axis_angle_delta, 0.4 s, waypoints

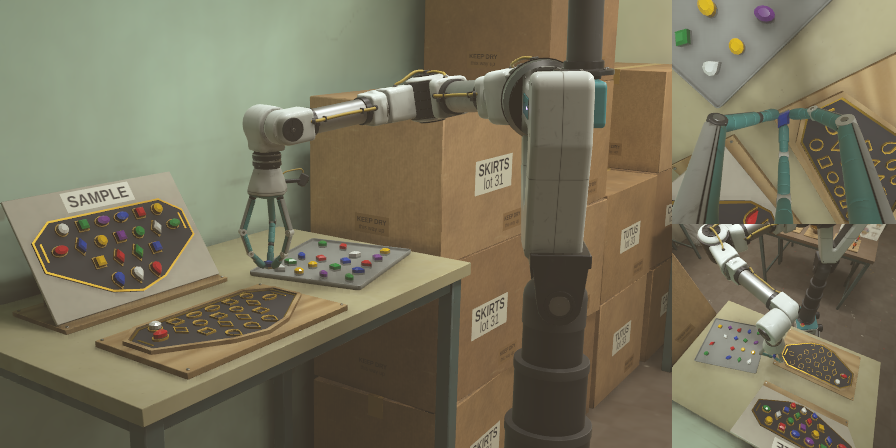R 554 -358 63, 0 0 -100, -6 100 0, 15, tips 0 -15 199, 12 7 199, -12 7 199. Base. Camera 156 1377 569, 14 -96 -23, -99 -15 0

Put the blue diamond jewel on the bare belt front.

position: 4.4 14.1 0.1; rotation: 0.03 -0.02 -1.00 12.5; gripper: 0.1; thumb: 0.0 0.8 -0.2; index: -0.8 -0.6 -0.3; middle: 0.8 -0.6 -0.3
base: 0.0 0.0 0.0
